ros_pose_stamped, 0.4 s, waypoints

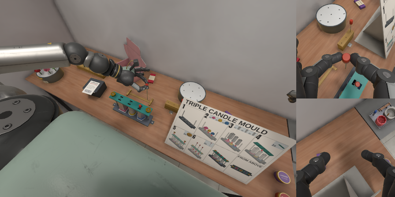R 602 -377 1133, 48 -33 -81, -49 -87 6, 52, tips 0 -36 145, 23 103 129, 0 34 146, -23 103 129. L 452 232 1074, 45 -63 -64, -84 -54 -5, 10, tips 0 16 144, 23 -82 144, 0 -12 146, -23 -85 143. Base. Head 29 56. Camera 117 35 1531, 49 27 -83, 48 -88 0
right_pose: {position: {x: 0.6016, y: -0.3769, z: 1.1328}, orientation: {x: 0.922, y: -0.235, z: 0.290, w: 0.106}}
right_gripper: {position: 0.0523}
right_thumb: {thumb_x: 0.0000, thumb_y: -0.0358, thumb_z: 0.1450}
right_index: {index_x: 0.0230, index_y: 0.1025, index_z: 0.1293}
right_middle: {middle_x: 0.0000, middle_y: 0.0343, middle_z: 0.1463}
right_ring: {ring_x: -0.0230, ring_y: 0.1025, ring_z: 0.1293}
left_pose: {position: {x: 0.4523, y: 0.2320, z: 1.0737}, orientation: {x: 0.790, y: -0.443, z: 0.384, w: 0.181}}
left_gripper: {position: 0.0095}
left_thumb: {thumb_x: 0.0000, thumb_y: 0.0156, thumb_z: 0.1444}
left_index: {index_x: 0.0230, index_y: -0.0821, index_z: 0.1438}
left_middle: {middle_x: 0.0000, middle_y: -0.0116, middle_z: 0.1464}
left_ring: {ring_x: -0.0230, ring_y: -0.0848, ring_z: 0.1425}
base: {forward: 0.0000, left: 0.0000, turn_left: 0.000}
head: {pan: 0.501, tilt: 0.980}

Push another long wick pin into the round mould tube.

right_pose: {position: {x: 0.6014, y: -0.3765, z: 1.1329}, orientation: {x: 0.922, y: -0.235, z: 0.290, w: 0.106}}
right_gripper: {position: 0.0530}
right_thumb: {thumb_x: 0.0000, thumb_y: -0.0357, thumb_z: 0.1451}
right_index: {index_x: 0.0230, index_y: 0.1017, index_z: 0.1294}
right_middle: {middle_x: 0.0000, middle_y: 0.0344, middle_z: 0.1462}
right_ring: {ring_x: -0.0230, ring_y: 0.1017, ring_z: 0.1294}
left_pose: {position: {x: 0.3925, y: 0.3176, z: 1.0686}, orientation: {x: 0.783, y: -0.453, z: 0.382, w: 0.189}}
left_gripper: {position: 0.0000}
left_thumb: {thumb_x: 0.0000, thumb_y: 0.0040, thumb_z: 0.1397}
left_index: {index_x: 0.0230, index_y: -0.0817, index_z: 0.1440}
left_middle: {middle_x: 0.0000, middle_y: 0.0073, middle_z: 0.1374}
left_ring: {ring_x: -0.0230, ring_y: -0.0847, ring_z: 0.1426}
base: {forward: -0.0001, left: 0.0000, turn_left: 0.000}
head: {pan: 0.500, tilt: 0.980}
